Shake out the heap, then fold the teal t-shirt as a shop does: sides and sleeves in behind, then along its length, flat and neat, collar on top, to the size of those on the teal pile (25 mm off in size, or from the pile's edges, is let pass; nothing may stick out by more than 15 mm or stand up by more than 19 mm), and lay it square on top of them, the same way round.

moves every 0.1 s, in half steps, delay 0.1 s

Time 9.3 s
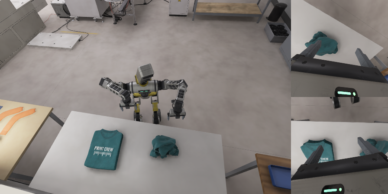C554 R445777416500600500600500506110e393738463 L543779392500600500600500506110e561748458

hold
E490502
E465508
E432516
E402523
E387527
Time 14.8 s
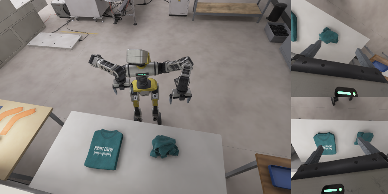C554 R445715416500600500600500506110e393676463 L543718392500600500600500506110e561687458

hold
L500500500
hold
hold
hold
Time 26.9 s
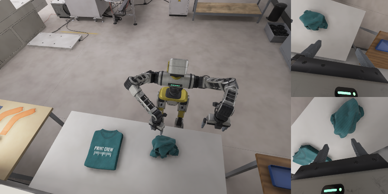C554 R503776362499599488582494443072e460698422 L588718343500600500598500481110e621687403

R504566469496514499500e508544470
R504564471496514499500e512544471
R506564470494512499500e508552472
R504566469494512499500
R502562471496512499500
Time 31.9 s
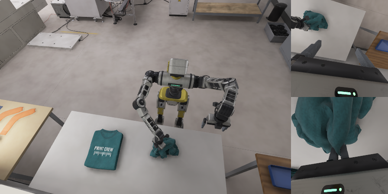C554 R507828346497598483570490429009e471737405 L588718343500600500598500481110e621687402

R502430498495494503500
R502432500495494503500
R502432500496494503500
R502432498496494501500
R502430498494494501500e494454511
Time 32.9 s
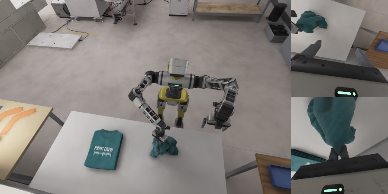C554 R507792345494596472577487438008e465714411 L588718343500600500598500481110e621687402

R504426497496494503500
R504426497495494503500
R502426498494494501500
R502426500495494503500e502464520
R504424497489494504500e504460522
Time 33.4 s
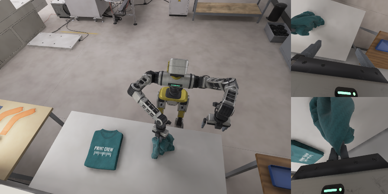C554 R508772344494594468581486443008e464705415 L588718343500600500598500481110e621687402

R503422495481494508500e503458524
R503420495477494509500
R503420493477494509500
R503420493477492509500
R501420494478492511500
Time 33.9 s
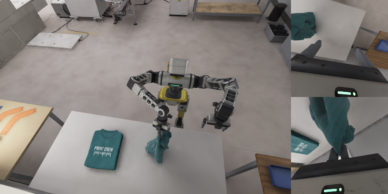C554 R508751343489587452585483450008e465695421 L588718343500600500598500481110e621687403

R503418495478494511500
R503418495477494509500
R503418495477492509500e506470529
R503418495477492509500e508470529
R505416497477494509500
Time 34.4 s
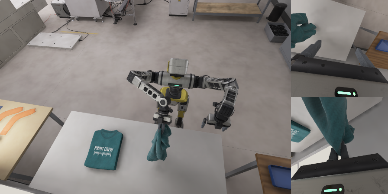C554 R509729342486574435589481459008e466686429 L588718343500600500598500481110e621687402

R505414497477494509500
R505414495477494509500
R505414495477494509500
R505414497478492511500
R505414497478492511500
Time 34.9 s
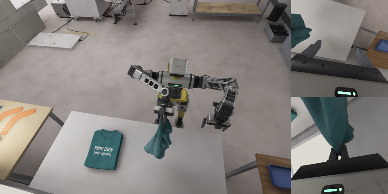C554 R510706340484558420593481468008e468681435 L588718343500600500598500481110e621687402

R505414497477494509500e512482520
R507412496477494509500e514482520
R508410498477492509500e511486516
R508410498477492509500e509488514
R505412497477492509500
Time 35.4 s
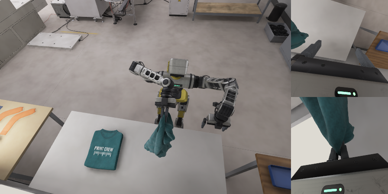C554 R512683340485539409596484478008e470676440 L588718343500600500598500481110e621687403

R508410498477494509500
R510410498477494509500
R510408498476494511500
R508408498476492511500
R508406500477492509500
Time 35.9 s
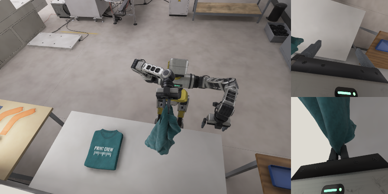C554 R514656339489516402599489487008e475674442 L588718343500600500598500481110e621687403

R508406500477492509500
R508408500477494509500
R510408500477494509500
R510406500475492509500
R510404500475492509500
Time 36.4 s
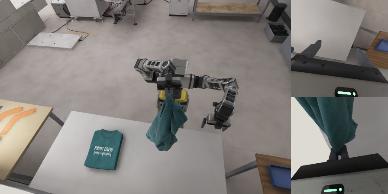C554 R517631339494495400600495495008e482673440 L588718343500600500598500481110e621687403

R508412500477494509500
R506446501487496507500
R502480502495498503500
R500496500
hold
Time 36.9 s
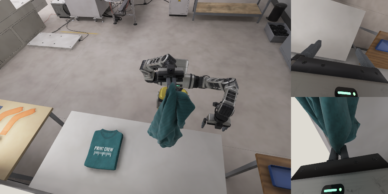C554 R519616339499483401600500499008e489674438 L588718343500600500598500481110e621687403

hold
hold
hold
hold
E500490
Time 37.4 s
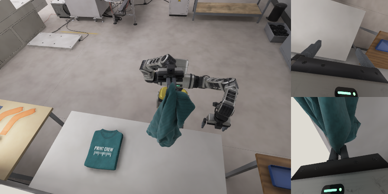C554 R518616339499483402600500499008e489674438 L588718343500600500598500481110e621687403

E500464
E500431
E500404
E500394
E500406
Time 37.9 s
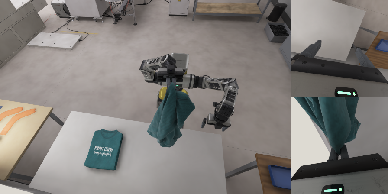C554 R518616339499483402600500499008e489674438 L588718343500600500598500481110e621687403

E500436
hold
hold
hold
hold
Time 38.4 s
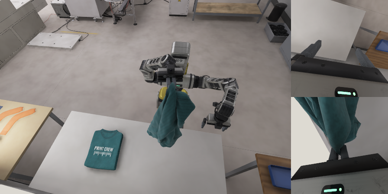C554 R518616339499483402600500499008e489674438 L588718343500600500598500481110e621687403

hold
hold
E500499
E500486
E500460
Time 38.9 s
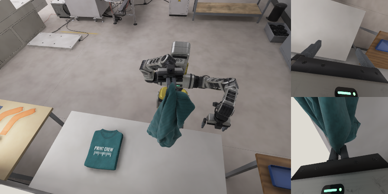C554 R518616339499483402600500499008e489674438 L588718343500600500598500481110e621687403

E500432
E500417
E500424
E500450
hold
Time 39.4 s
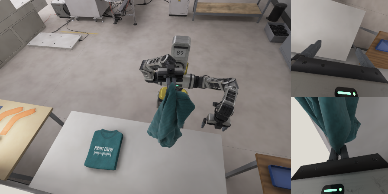C554 R518616339499483402600500499008e489674438 L588718343500600500598500481110e621687403

hold
hold
hold
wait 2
R500540500508500500500
R498582498518500500500e448494523
